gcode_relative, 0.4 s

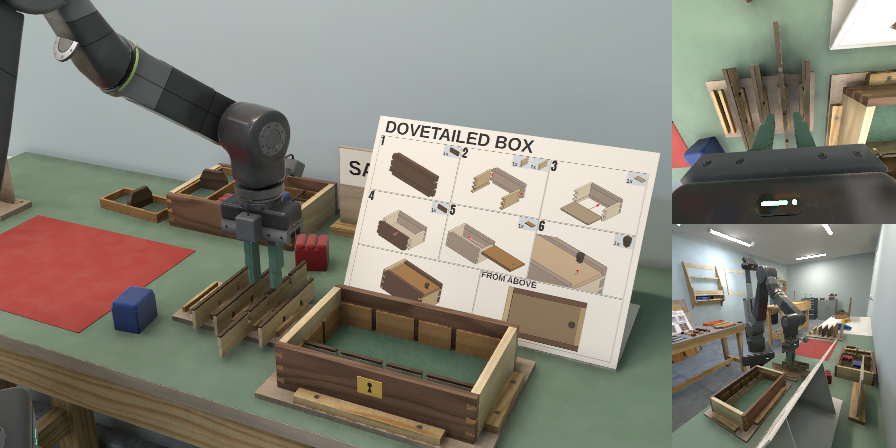R 521 151 915, 0 0 -100, 70 -71 0, 26. Base. Camera 284 -919 1504, 28 86 -42, 95 -32 -2

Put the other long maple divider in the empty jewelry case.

G91 G1 X0.1 Y-0.5 Z-14.8
